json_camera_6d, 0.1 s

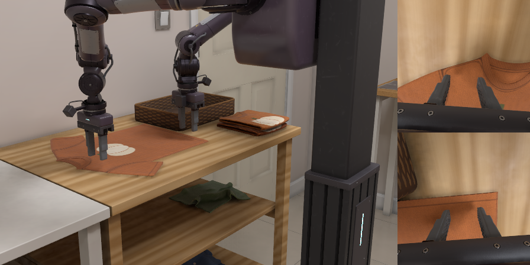R -35 -21 1722, 1 96 29, 73 19 -65, 46. L -292 61 1455, 1 96 28, -74 -18 65, 46. Base. Camera 1341, -1 -96 -29
{"right": {"position": [-0.035, -0.021, 1.722], "rotation": [0.680, -0.218, 0.700, 0.733, 0.185, -0.654], "gripper": 0.046}, "left": {"position": [-0.292, 0.061, 1.455], "rotation": [-0.677, 0.214, -0.704, -0.736, -0.184, 0.652], "gripper": 0.046}, "base": [0.000, 0.000, 0.000]}

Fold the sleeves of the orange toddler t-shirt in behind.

{"right": {"position": [-0.035, -0.008, 1.728], "rotation": [0.679, -0.218, 0.701, 0.734, 0.187, -0.653], "gripper": 0.046}, "left": {"position": [-0.292, 0.075, 1.461], "rotation": [-0.677, 0.214, -0.704, -0.736, -0.186, 0.651], "gripper": 0.046}, "base": [0.000, 0.000, 0.000]}
